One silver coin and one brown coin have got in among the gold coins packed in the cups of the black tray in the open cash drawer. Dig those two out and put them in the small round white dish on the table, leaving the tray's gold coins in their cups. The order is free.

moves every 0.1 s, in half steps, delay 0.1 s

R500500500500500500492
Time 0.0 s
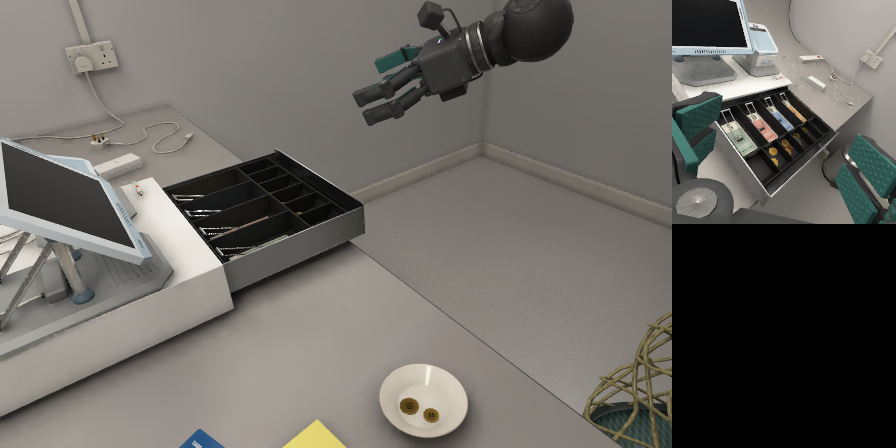C532 R507553424414539532531490595112e602467496

R492504509498496499500
R478514526497488495500
R463526548494478489500
R452536564491470486500
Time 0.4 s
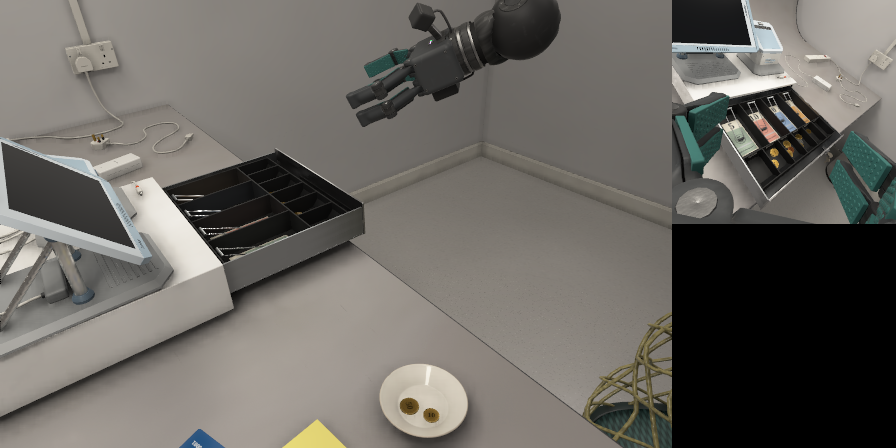C532 R504555427413542526524490596104e603469501

R446540570491468486500
R444544570489466485500
R445546569489466485500
R446548570488466487500
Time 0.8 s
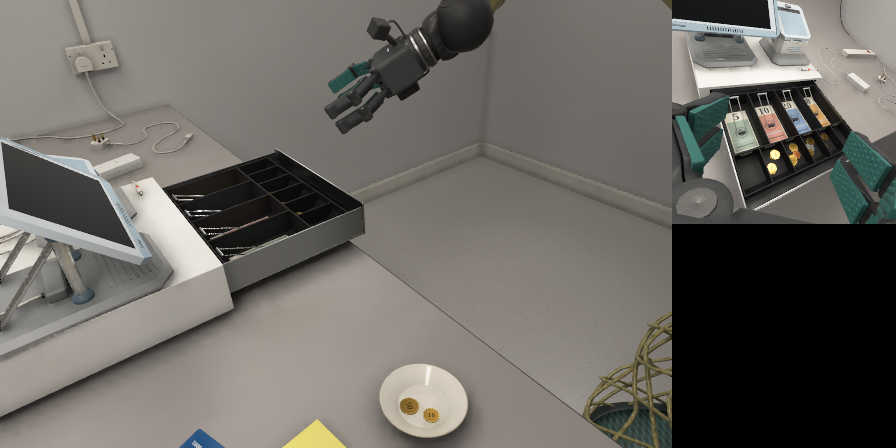C532 R492564442415552502500496600104e609483524

R449552567489464485500
R450558565489464485500e511510515
R462546549491474489500e501486490
R478524528495484493500e496480480
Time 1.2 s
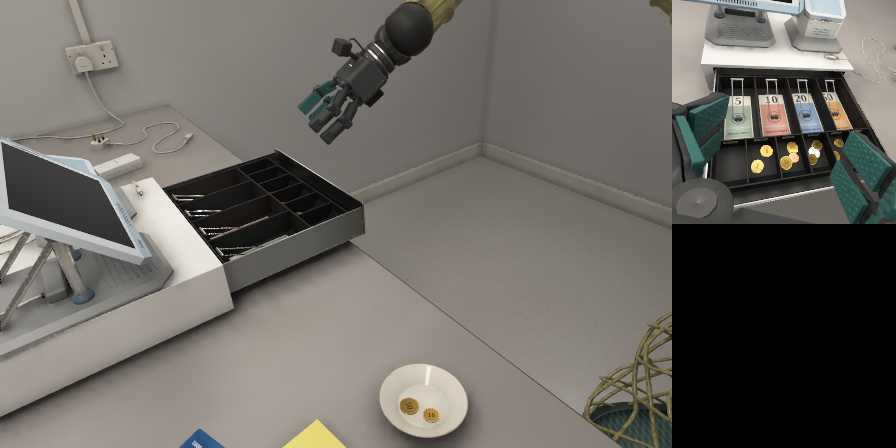C532 R480576457423560477475506597104e612491534

R488514516498490496500e494474473
R491514513497492497500
R488516511498492496500
R489518509498492496500
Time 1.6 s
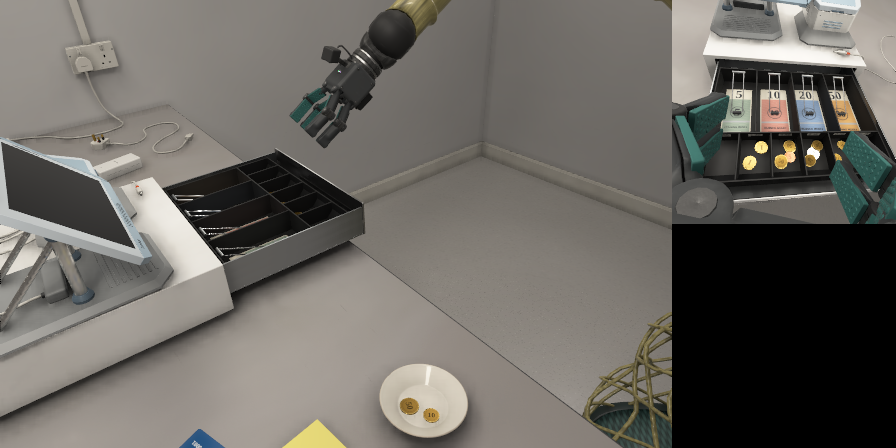C532 R477580461428561469467509594104e611485529

R489508512498494499500e473424383
R490508515500494497500e472442393
R487514521498492496500e466466409
R477540533494482492500
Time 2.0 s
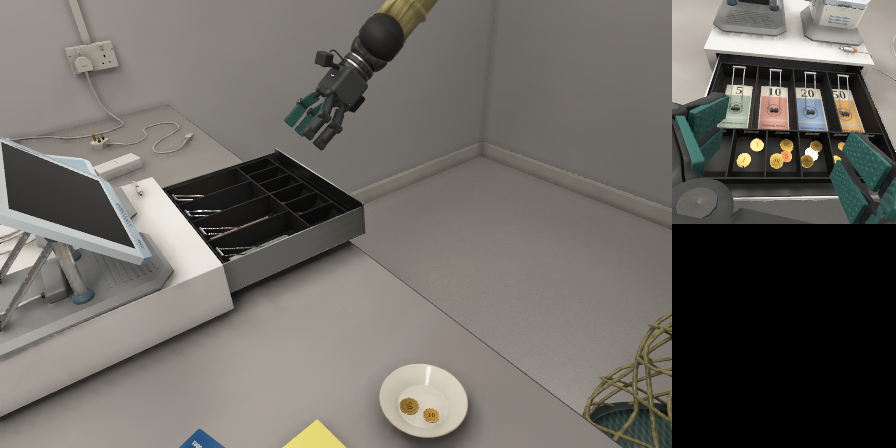C532 R475583464431562463462511592104e605471506

R466560542492474488500
R468564536495474488500
R479552527495480490500
R492526515
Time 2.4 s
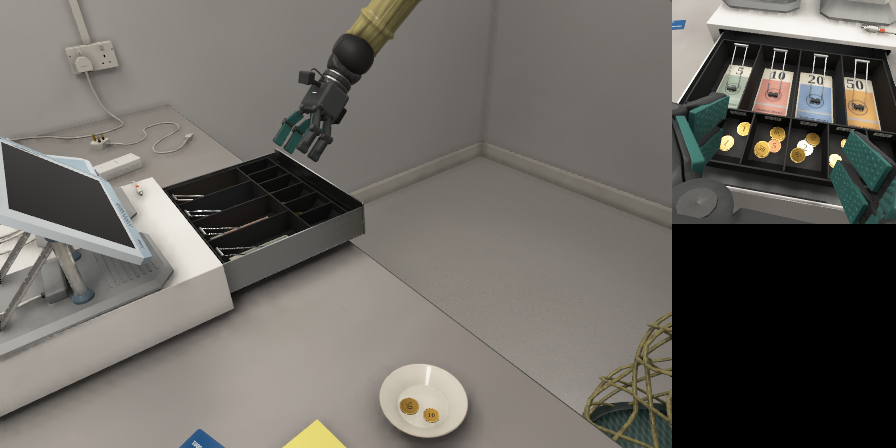C532 R468595472444565449447520583104e590475493

hold
hold
R501498498500500500500
hold
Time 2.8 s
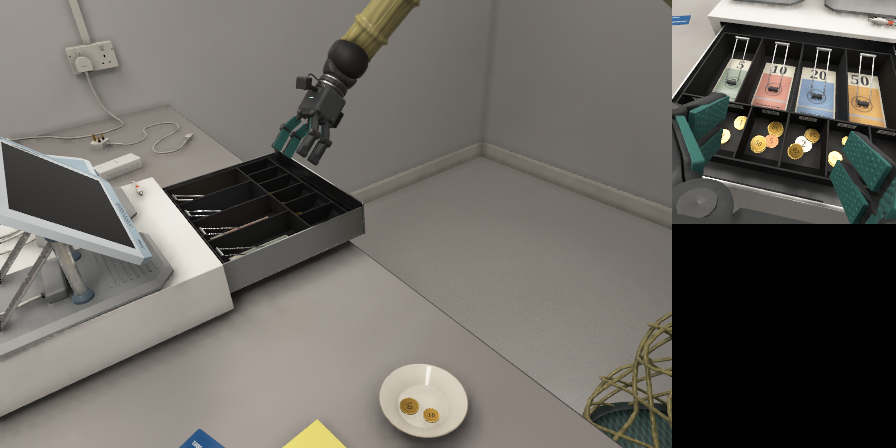C532 R468597473446565447446521581104e587478493

R500500500
R500500497500500500460
R495504493499500502460
R491508486500500503460
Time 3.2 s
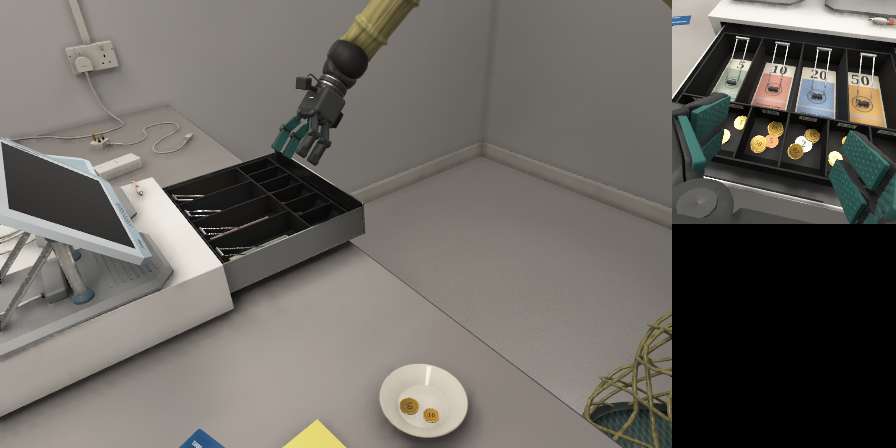C532 R468597473446565447446521581095e587478493

R485514481499502504460
R480518474496502505477
R478520473495502506500
R480522474496502507500
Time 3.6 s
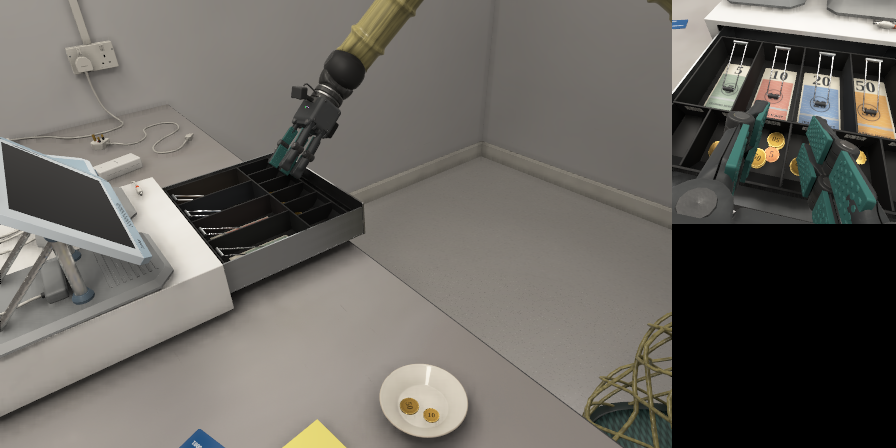C532 R464601468444563446446521581040e584482496

R487528481
R493532486
R498534493
R500530497e489520509
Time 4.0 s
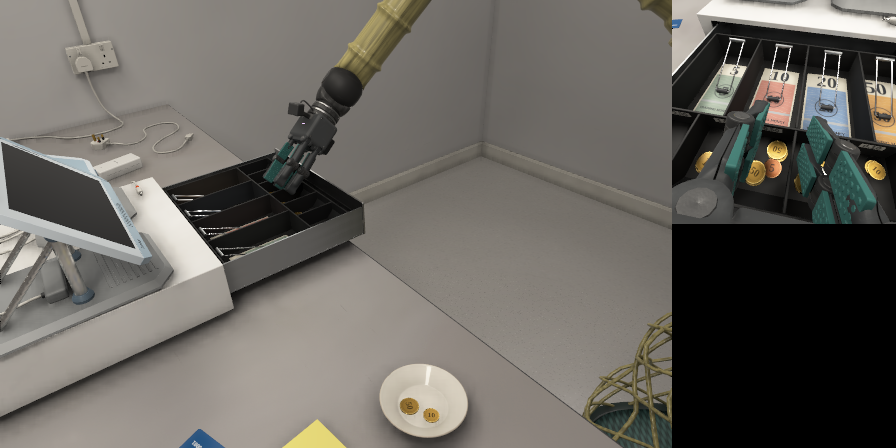C532 R461607464442560446446520581040e581488500

R502524501
R501518498
R501512498
R501512498
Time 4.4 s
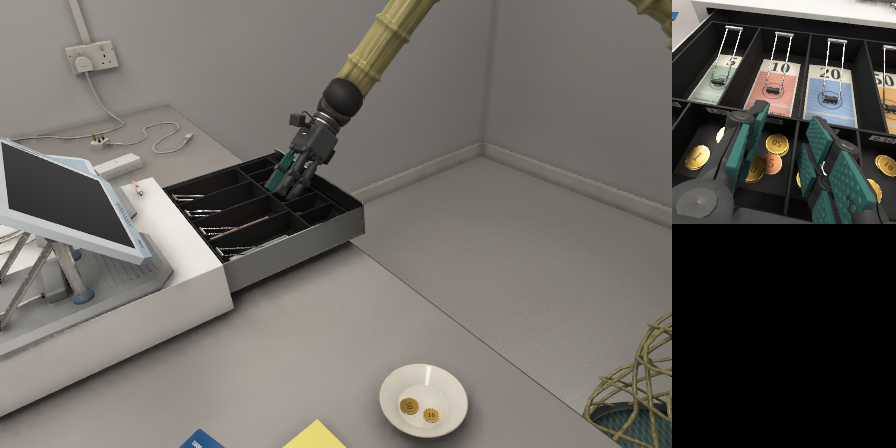C532 R461612464441560446446520581040e579492502

R500512500
hold
hold
hold
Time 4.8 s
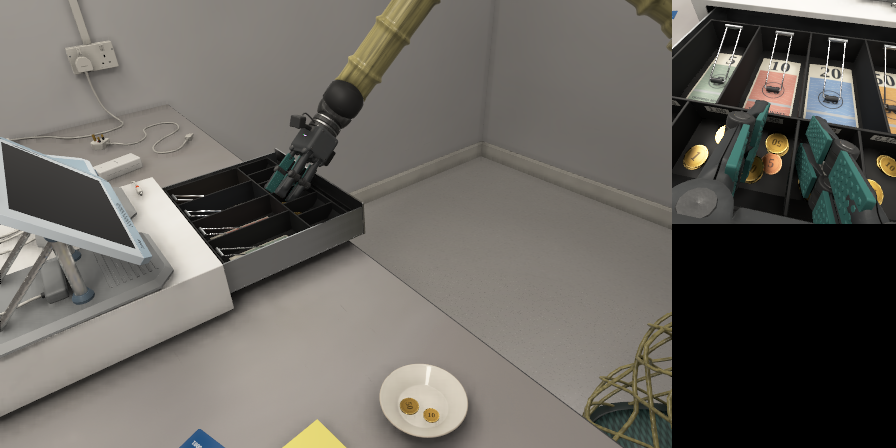C532 R461613464441560446445520581039e579493503

R503500500500500497500
R504494501502498494500
R506494502506498490500
R509494502508498485500
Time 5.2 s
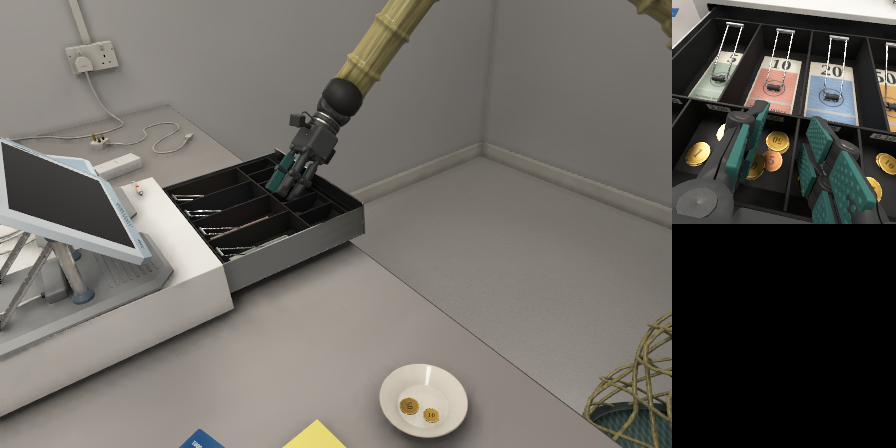C532 R462612465443562446445520581040e579492501

R510496504510496482500
R509500505513496482500
R506502505510496485500
R505500504508496488500
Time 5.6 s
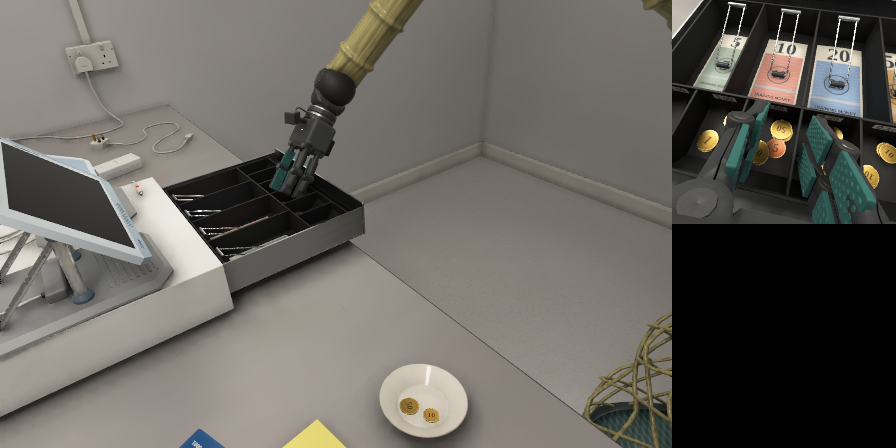C532 R464612466453573450446521581040e576486485

R500502506507498492500
R495502509505500494500
R492502512
R492502515
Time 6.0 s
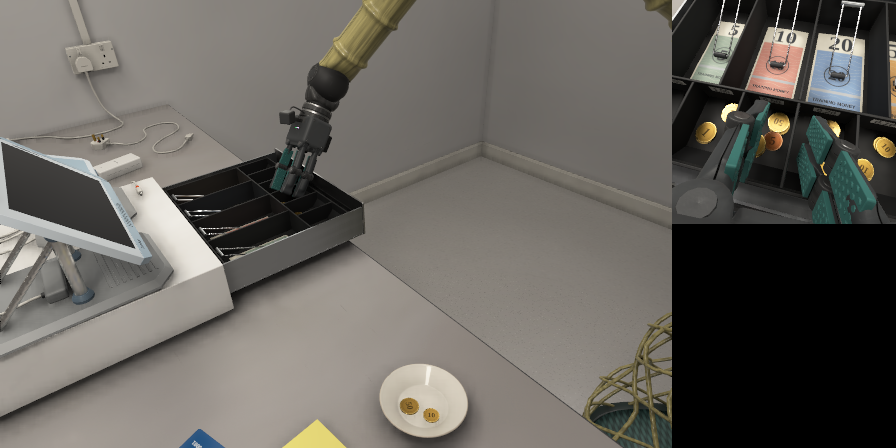C532 R463612467458577452446521581040e573485476

R492500515
R492500512
R495500506
R496496505
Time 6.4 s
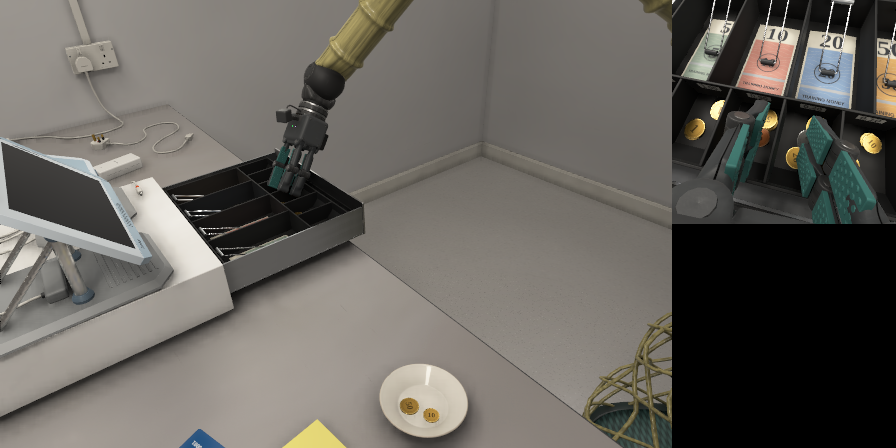C532 R462613470458577452446521581040e572487477

R496486507499500504500
R492476509496500507500
R492472509495502506500
R493472508
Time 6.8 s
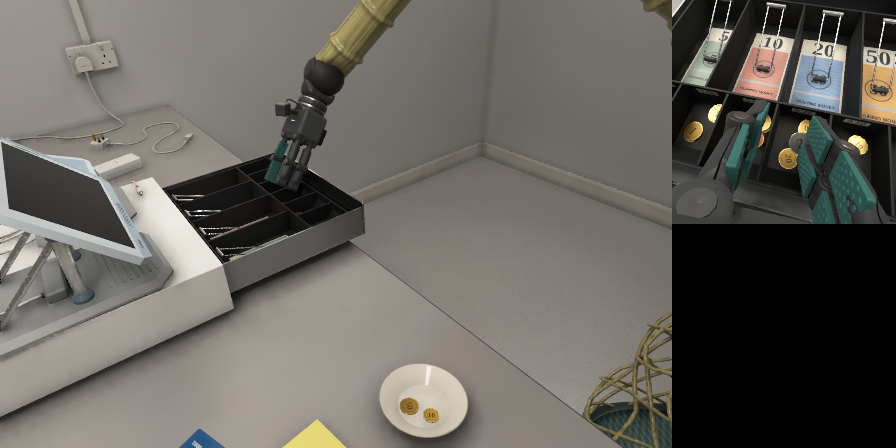C532 R460609472456575451445521581040e573486479

R496482502499500502500
hold
hold
hold
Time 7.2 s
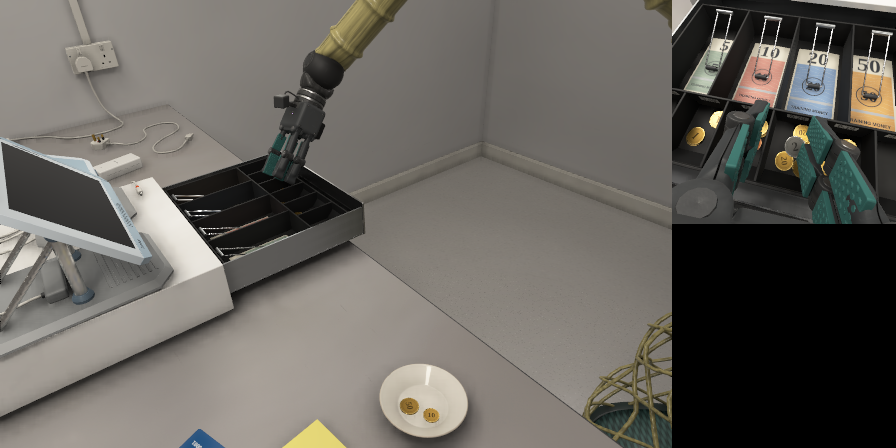C532 R460606473455574450445521581040e574485480

R508506488509498489500
R518514476517494478500
R522518469518494473500
R521520473516494476500
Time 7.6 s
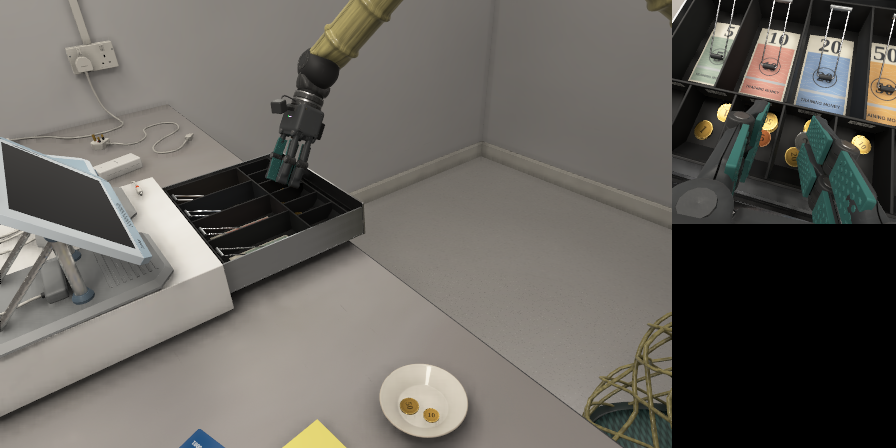C532 R462608469464582455445521581040e572484471

R516522485510496485500
R510520495505498491500
R504514498
R500508500500500500500
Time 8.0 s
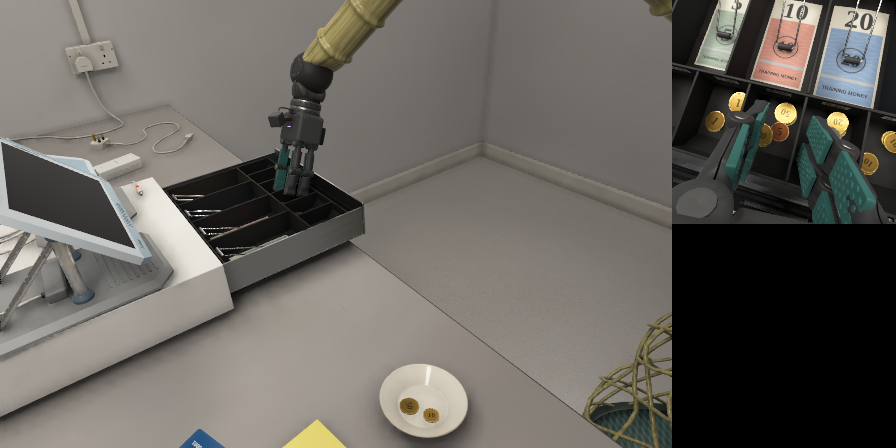C532 R465613467474588460446521581040e568486459

R496504502496502507500
R495500503492502512500
R496498505490504515500
R496500505488504516500
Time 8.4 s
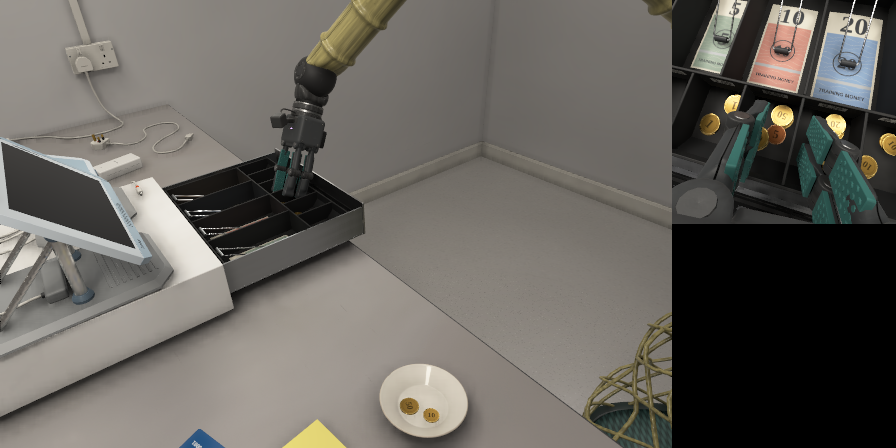C532 R464613467468584457445521581040e569486463

R495500503488504516500
R493500505490504515500
R496498502494502510500
R498496499
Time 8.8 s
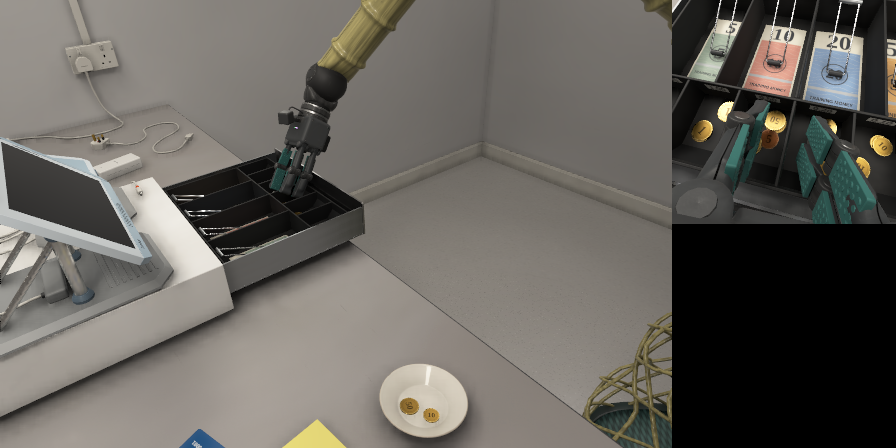C532 R463613468458577452446521581040e572486477

R499488502
R499482504
R492480512499502502500e501494496
R484480521497502503500
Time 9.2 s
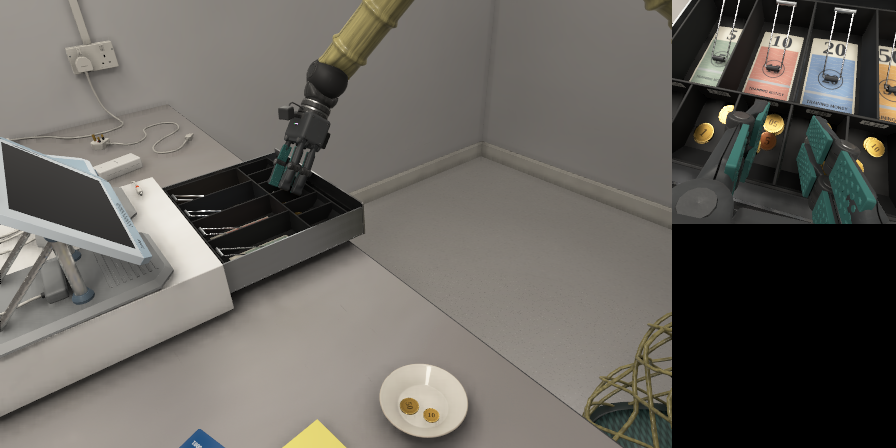C532 R463610469457576451445521581040e574485479

R486480519497500503500
R490482515497500503500
R495488506
hold
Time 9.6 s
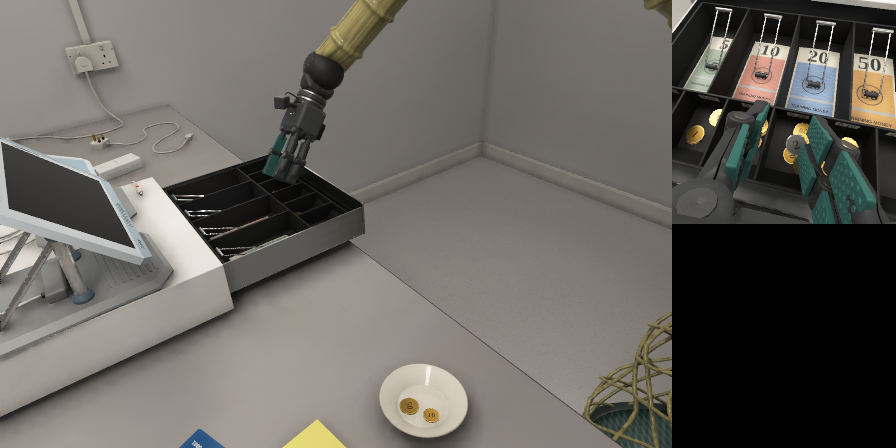C532 R460606473455574450446521581040e574485480

hold
hold
R499506489495502509500
R500516476491504516500
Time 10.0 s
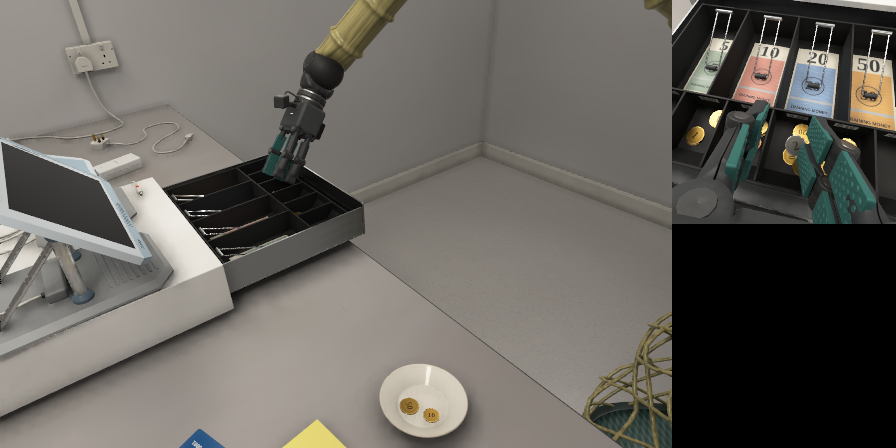C532 R460606472454573450445521581040e574485480

R503522479488504516500
R505520483490504515500
R504518490
R501512496
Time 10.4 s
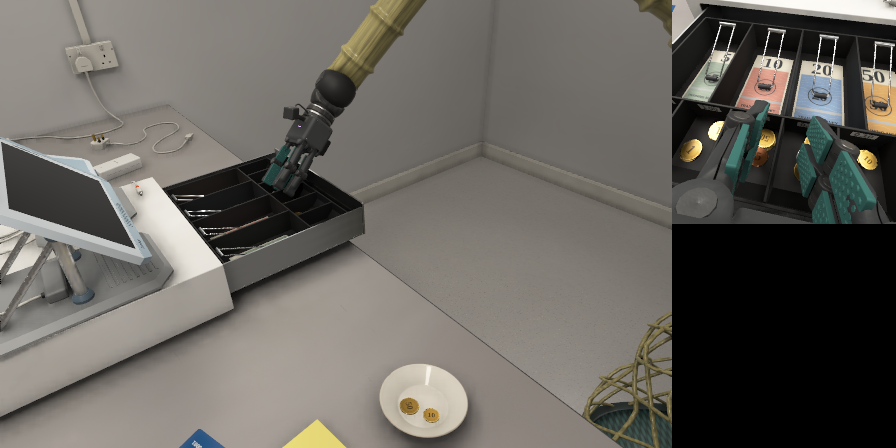C532 R460610468444564447446521581040e578489495

R500506497
R501504498
R505504497501500498500
R510504495502498494500
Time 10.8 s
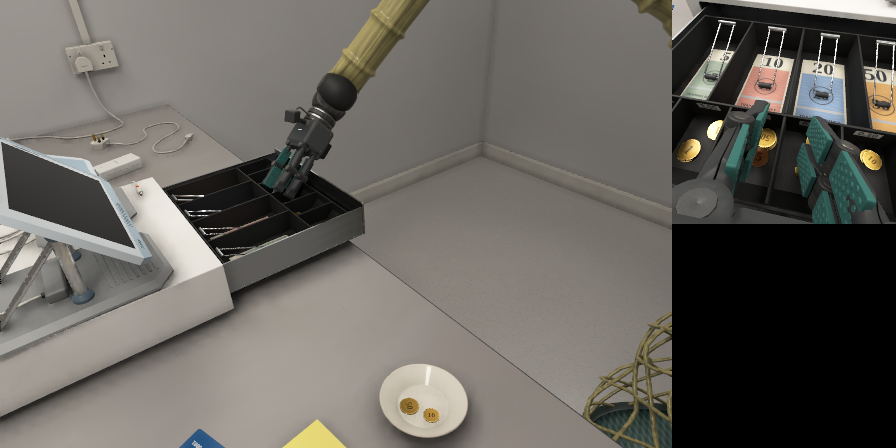C532 R460611468444563447446520581040e578491497

R512504492504498493500
R509504492504498493500
R509504492504498493500
R508504494504500493500
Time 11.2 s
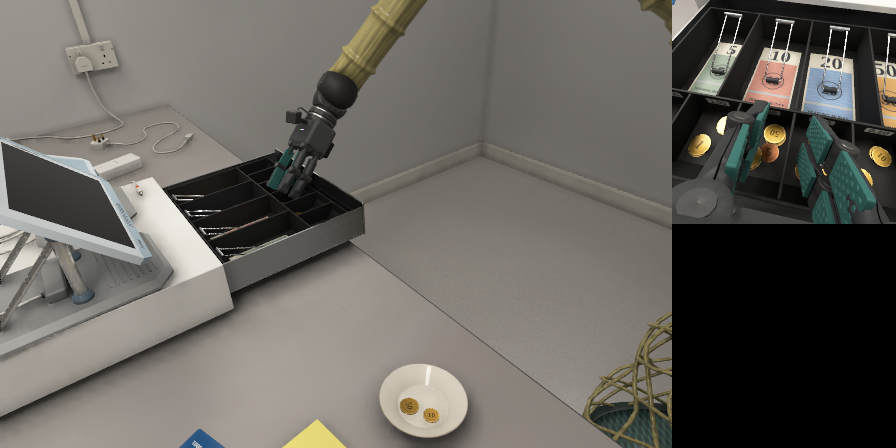C532 R462612466448567448445521581040e577488492

R505502494
R501498498501500498500
R499490502
R497478503
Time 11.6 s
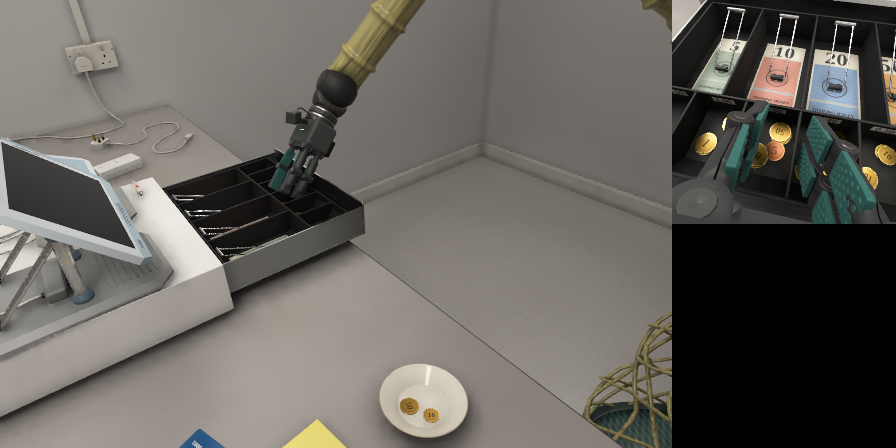C532 R463612466450570449446521581040e576486488

R492474512503498497500
R487478523502498494500
R485486529504498493500
R486490528505498494500
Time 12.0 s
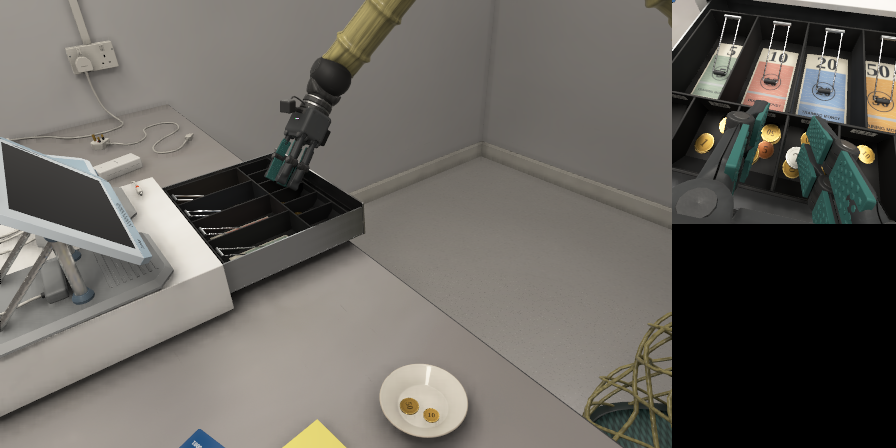C532 R462607468452571449445521581040e576484484

R492494515
R499498502501500498500
R500500500
hold
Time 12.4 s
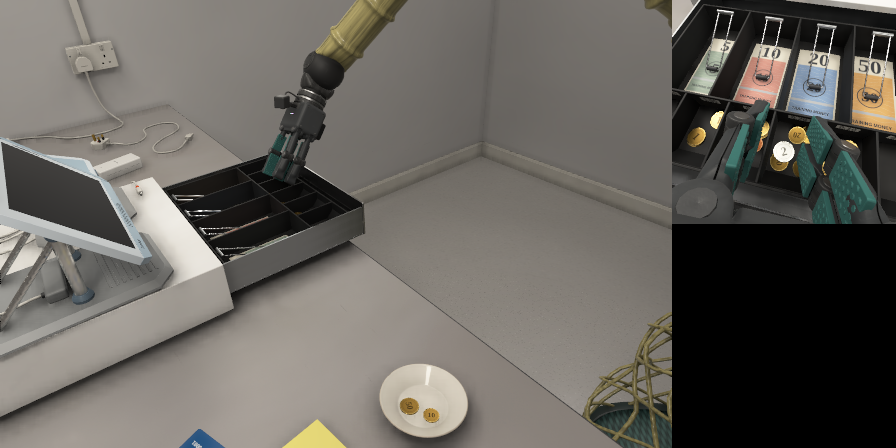C532 R460606472454574450445521581040e575485481

hold
hold
R502502483492504512500
R504508469484506524500
R504516469481506528500e530538620
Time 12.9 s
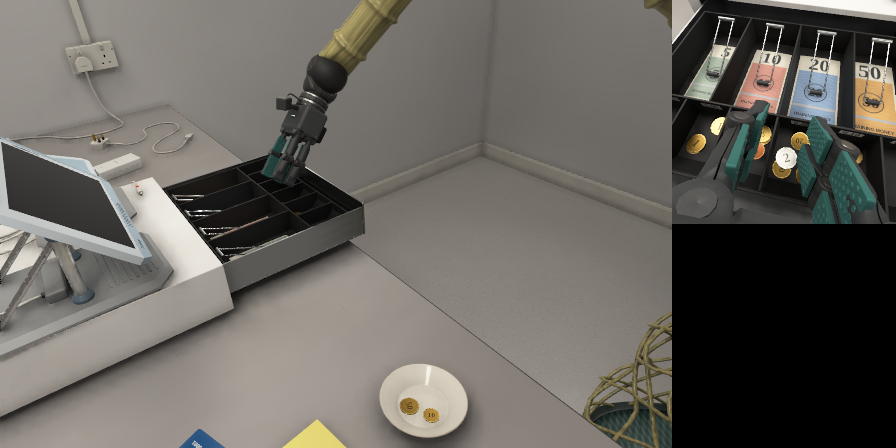C532 R460606469449569449446520581040e576485484

R500522473482506527500e523556616
R499524480488504516500e511550582
R499520492493502508500e501532541
R503514497e498518517
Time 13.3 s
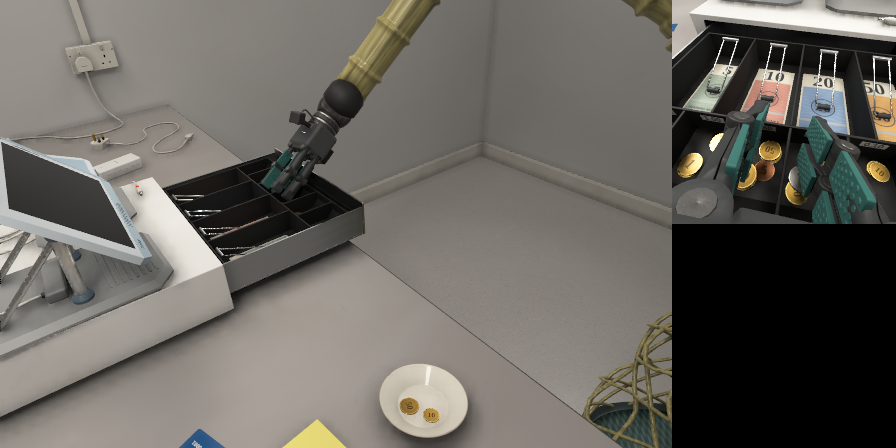C532 R459611465438555444445520581040e580494506

R501508498e499508507
R502502501501500498500e498498496
R503502503503500497500
R504500501503500497500
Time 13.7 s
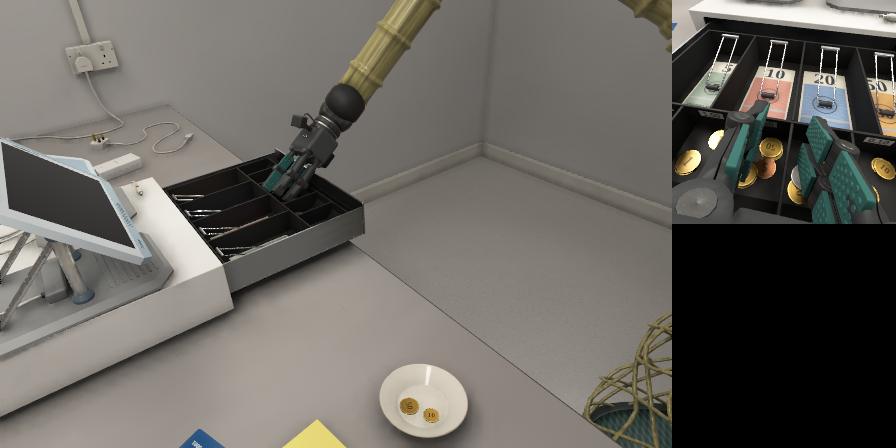C532 R460612465438555444446521581040e580496508

R504500501501498496500
hold
R500502500501500498500
R497502500499502502500
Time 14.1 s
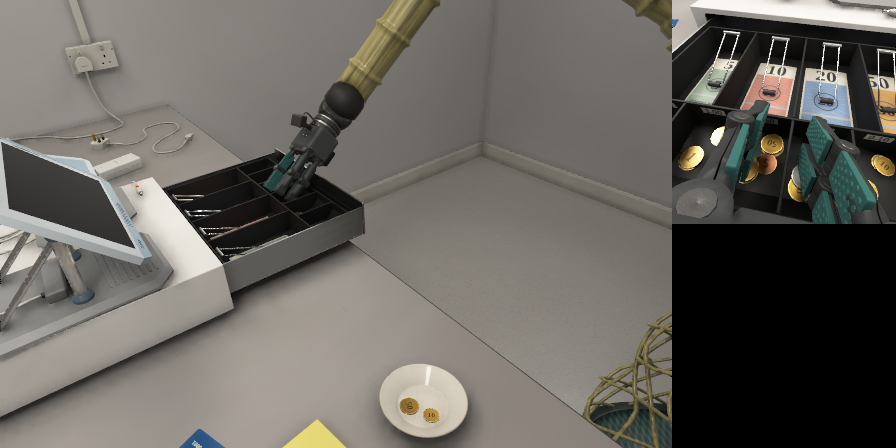C532 R461612465439556444445521581040e580494505

R494500498497502503500
R493500502497500503500
R493500505
R495500506
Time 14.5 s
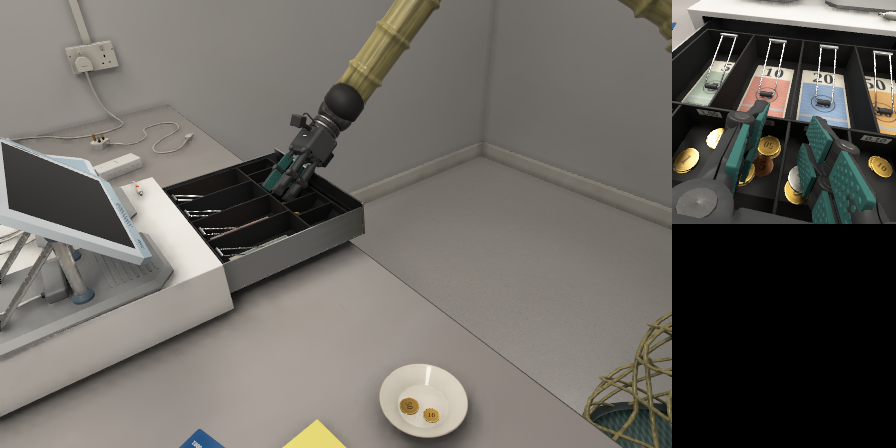C532 R459612466438555444445521581040e580496507

R495500506
R496500505
R499496502
R500490500501500498500
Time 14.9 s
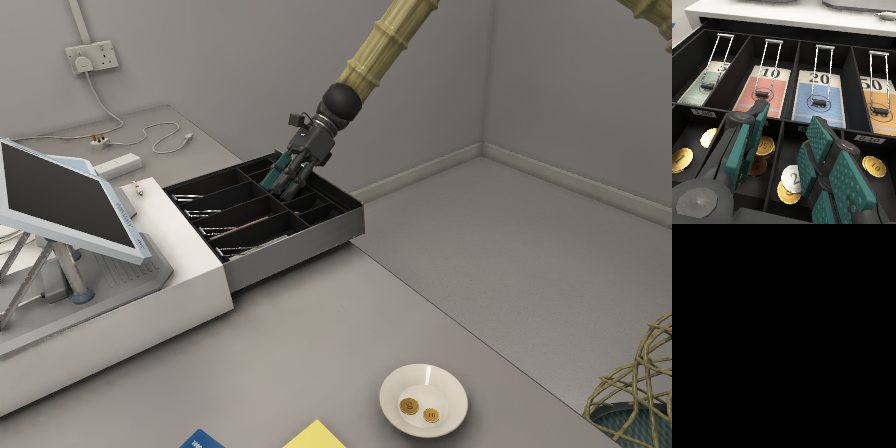C532 R458612467438555444445521581040e579496507

R500482503504500495500
R504476511511496488500
R507474517517494478500
R505478518518494473500
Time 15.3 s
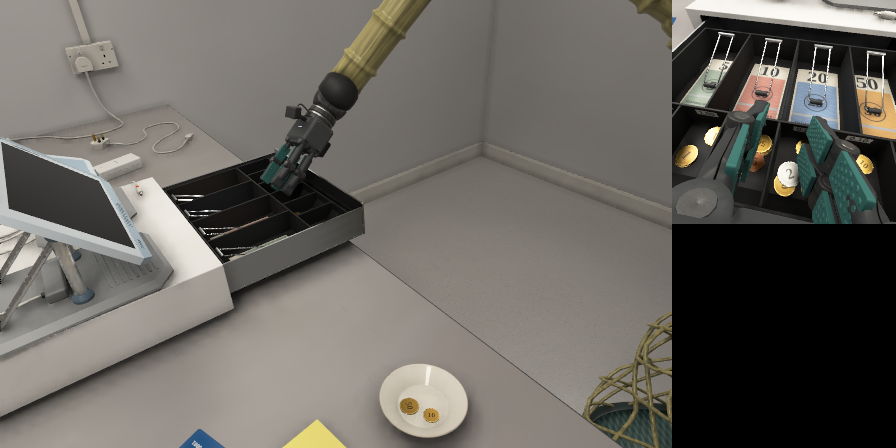C532 R459608469443561446445521581040e579491500

R501484517516494476500
R501494514510496485500
hold
hold
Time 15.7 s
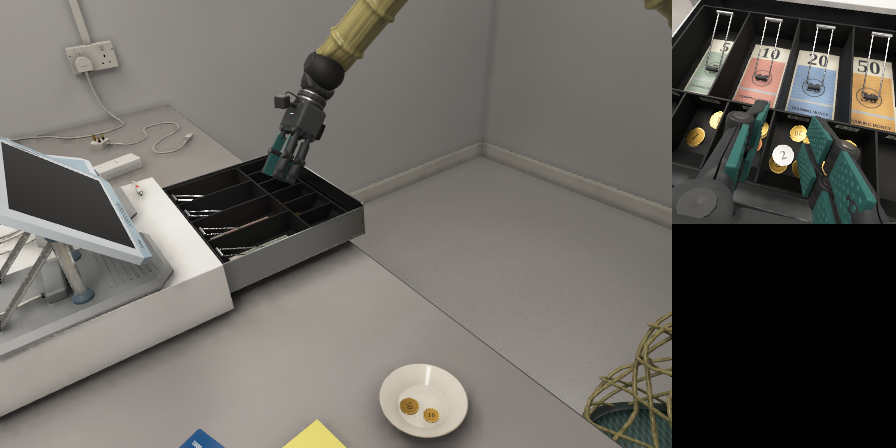C532 R460606472454573450445521581040e574485480

hold
hold
hold
R500498497
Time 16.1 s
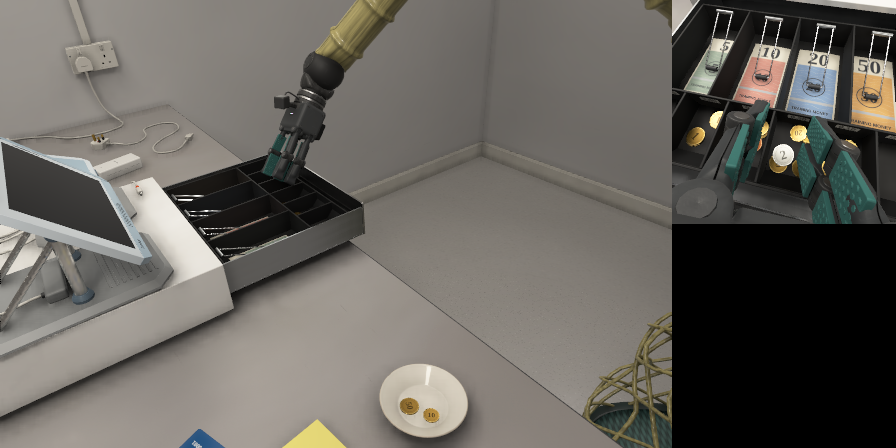C532 R460606472454574450445521581040e574485479

hold
hold
hold
hold
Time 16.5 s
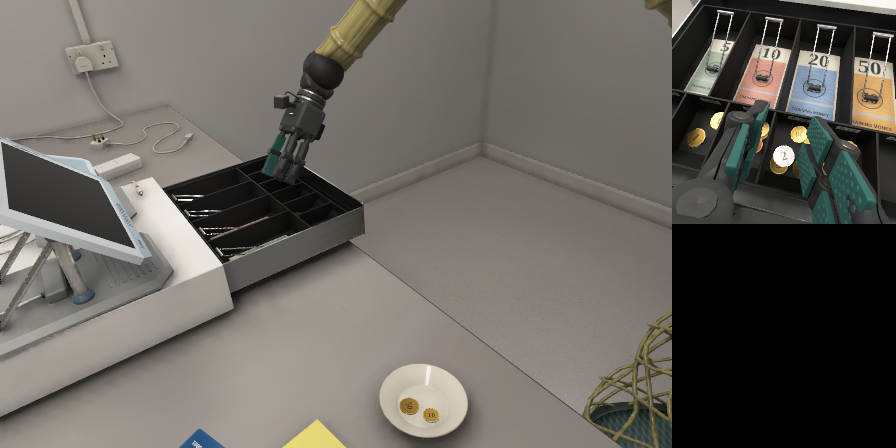C532 R460606472454574450445521581040e574485479

hold
R502504483494504510500
R504510469484506521500
R504518471483506525500
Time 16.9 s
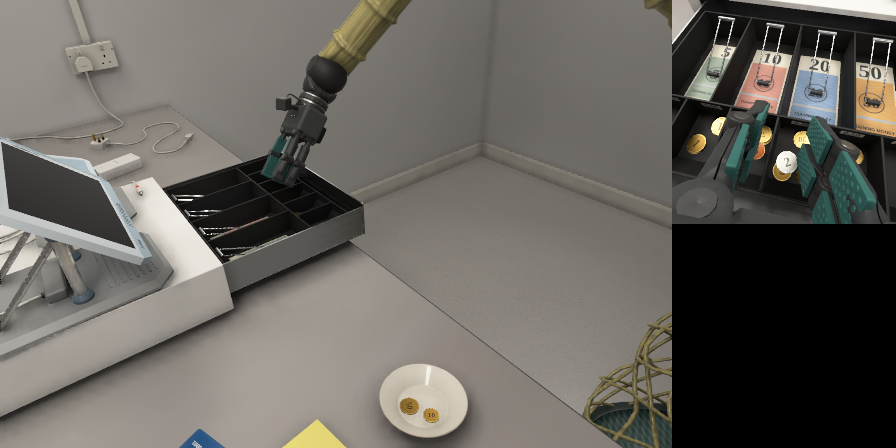C532 R460607469450569449446521581040e575485482

R500526479484506524500
R499524486490504515500
R500518494
R501510496497500503500
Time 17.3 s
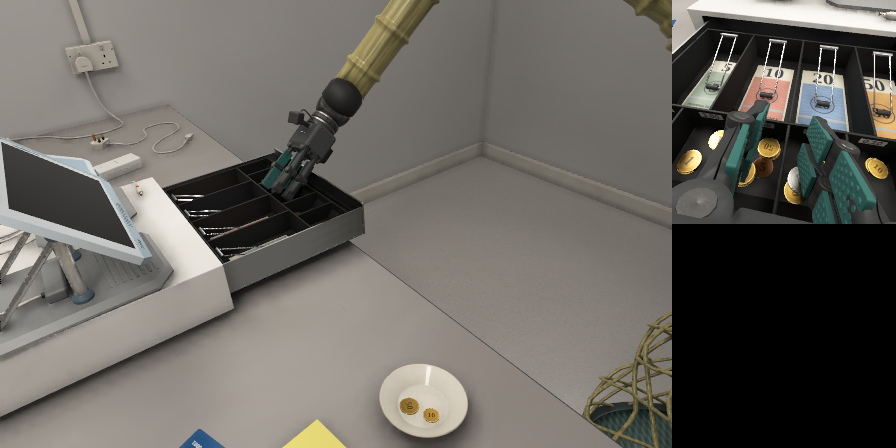C532 R459611466439557445446521581040e580493505

R503506497499500502500
R503502503501500498500
R505500504502498494500
R504500501504498493500
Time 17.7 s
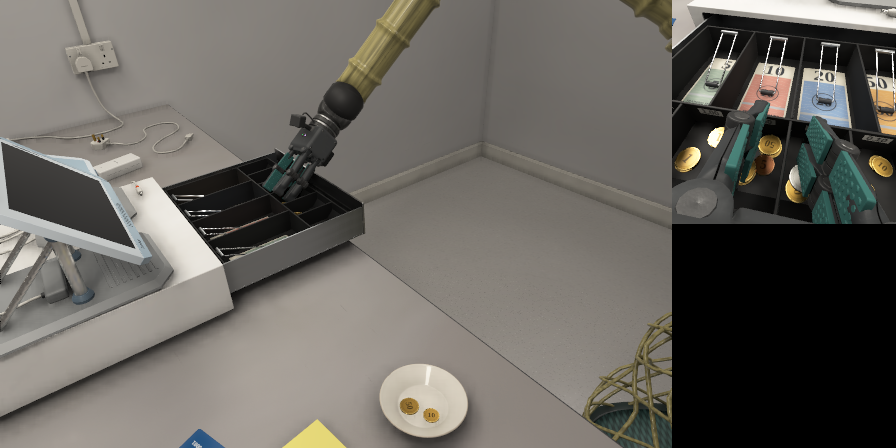C532 R460612465439557445446521581040e580495506

R504500501504498495500
R503500503503500497500
R502500501
R500498497
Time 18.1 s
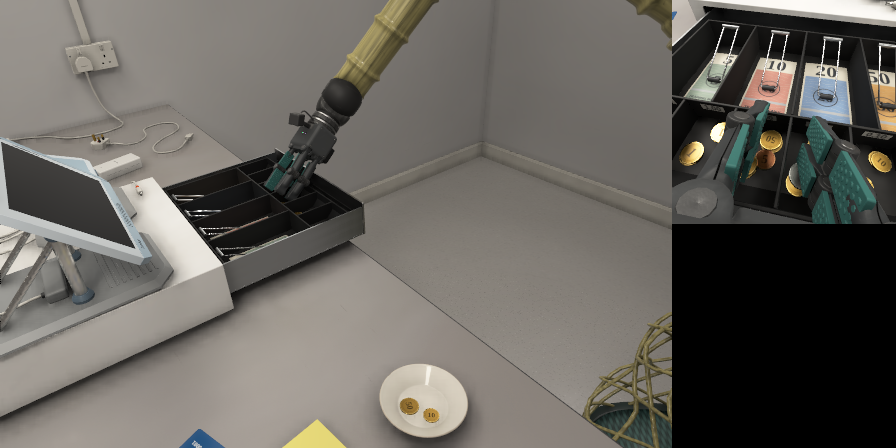C532 R461612466442560446446521581040e579492502

R498494499
R499486502503500497500
R498478506504498493500
R497474513508496488500
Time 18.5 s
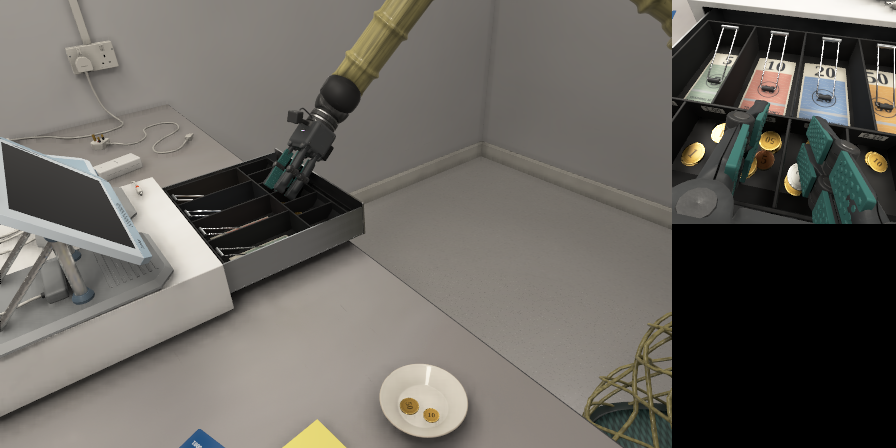C532 R461610466443562446446521581040e579491499

R497478521512496484500
R497484524512496484500
R496488520509496487500
R498494511505498491500
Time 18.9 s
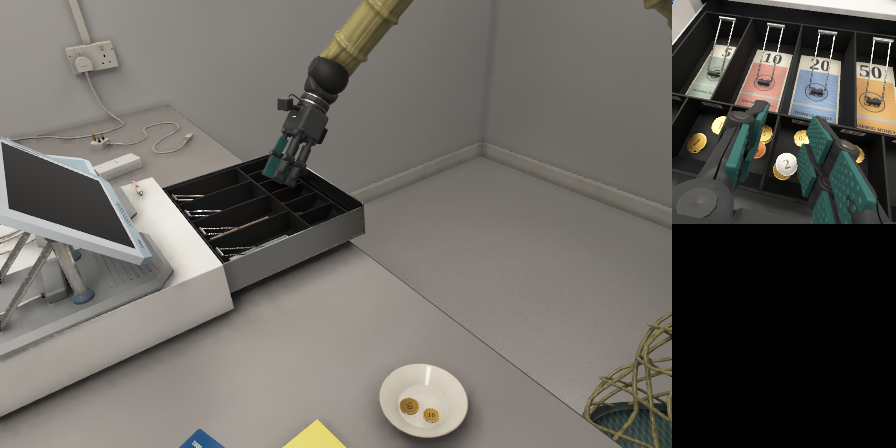C532 R460606470451571449445521581040e576485484

R499498502503500497500
hold
R501500498
R503502497501500498500
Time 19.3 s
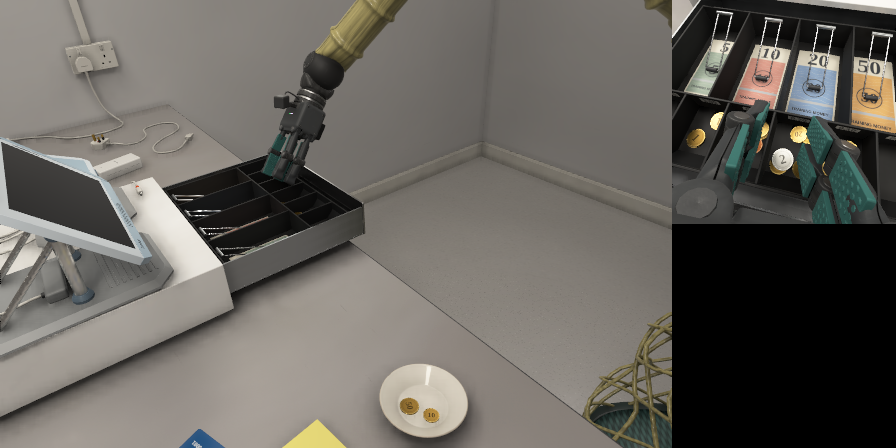C532 R460606472454574450446521581040e574485480

R509506489508496488500
R516512479516494476500
R520516475519494472500
R521518479520494475500
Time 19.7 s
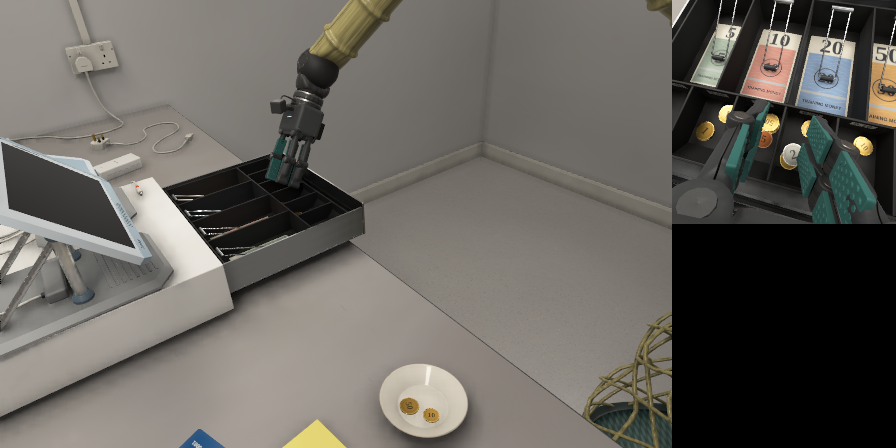C532 R462608469465582455445521581040e572484470

R518520489516494479500
R511518494510496485500
R507516495505498491500
R503512497
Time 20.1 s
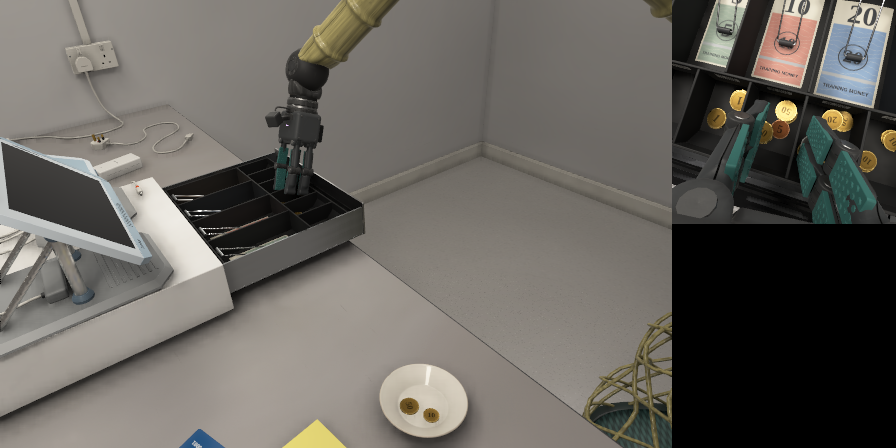C532 R465612467478590462446521581040e567487455

hold
hold
R495500496499500502500
R492500493499502504500
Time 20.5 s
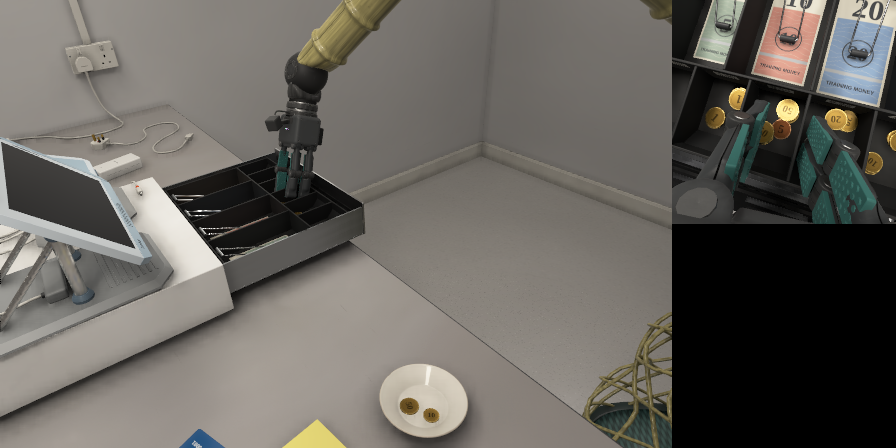C532 R465613466479590462446521581040e566488454

R491500495498502506500
R492498493
R494498495499500502500
R497498497499500502500
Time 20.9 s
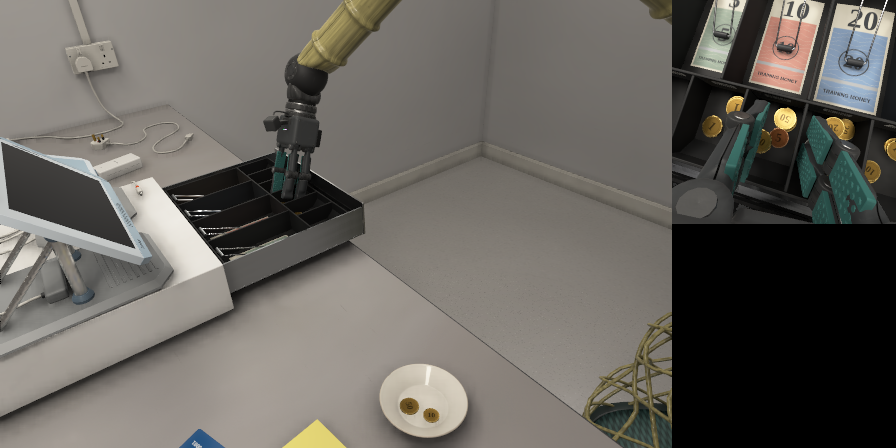C532 R464613465476589461446520581040e566488455

R500494500497500503500
R502486504496502505500
R498480511492504512500
R491478519488504519500
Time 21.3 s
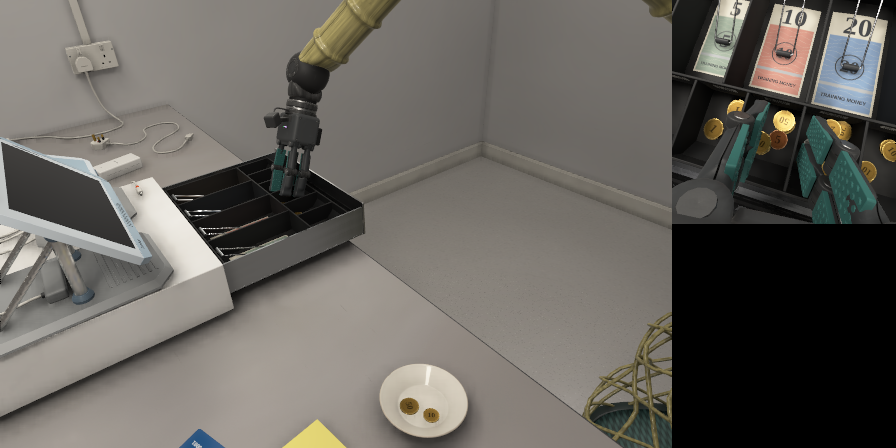C532 R463611466472587459446521581040e567487457

R487480523484504521500e522490575
R487482523484506521500e522496578
R488486516488504516500
R491488513492504512500
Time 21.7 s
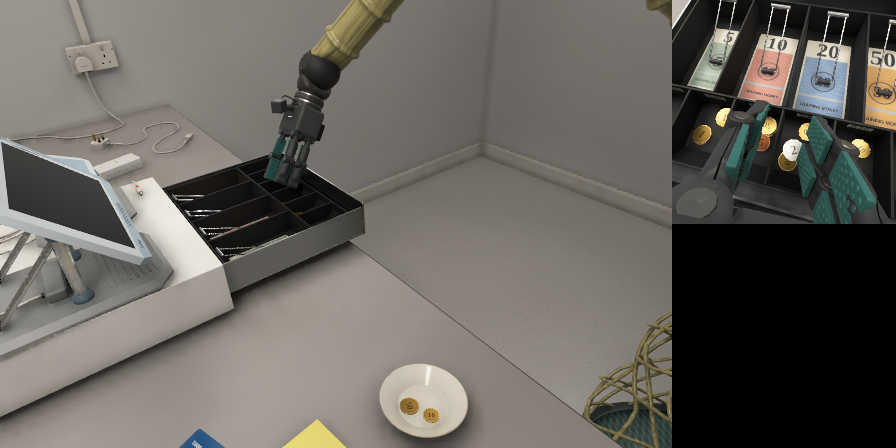C532 R461607470458577452446521581040e572484472

R493492508496502507500
hold
hold
hold
hold
